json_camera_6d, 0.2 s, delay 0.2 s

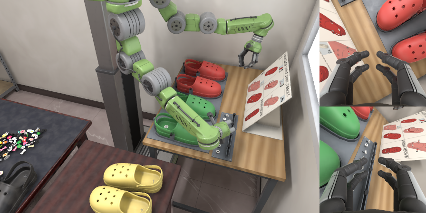R 307 99 1100, 50 -7 86, 77 -41 -48, 24, tips 18 -20 146, 18 20 147, -18 20 146, -18 -20 147. L 505 -245 1392, -26 84 48, -67 -52 53, 16, tips 18 16 147, 18 -16 146, -18 -16 147, -18 16 147. Base. Camera 898, -3 -75 -66
{"right": {"position": [0.307, 0.099, 1.100], "rotation": [-0.394, -0.907, 0.149, 0.772, -0.415, -0.482], "gripper": 0.024, "thumb": [0.018, -0.020, 0.146], "index": [0.018, 0.020, 0.147], "middle": [-0.018, 0.020, 0.146], "ring": [-0.018, -0.020, 0.147]}, "left": {"position": [0.505, -0.245, 1.392], "rotation": [-0.691, 0.182, -0.699, -0.673, -0.516, 0.530], "gripper": 0.016, "thumb": [0.018, 0.016, 0.147], "index": [0.018, -0.016, 0.146], "middle": [-0.018, -0.016, 0.147], "ring": [-0.018, 0.016, 0.147]}, "base": [0.000, 0.000, 0.000]}

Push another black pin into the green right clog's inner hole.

{"right": {"position": [0.331, 0.097, 1.111], "rotation": [-0.040, -0.980, -0.197, 0.803, 0.086, -0.590], "gripper": 0.024, "thumb": [0.018, -0.020, 0.146], "index": [0.018, 0.020, 0.147], "middle": [-0.018, 0.020, 0.146], "ring": [-0.018, -0.020, 0.147]}, "left": {"position": [0.505, -0.245, 1.392], "rotation": [-0.691, 0.182, -0.700, -0.672, -0.517, 0.530], "gripper": 0.015, "thumb": [0.018, 0.016, 0.147], "index": [0.018, -0.016, 0.147], "middle": [-0.018, -0.016, 0.147], "ring": [-0.018, 0.016, 0.147]}, "base": [0.000, 0.000, 0.000]}
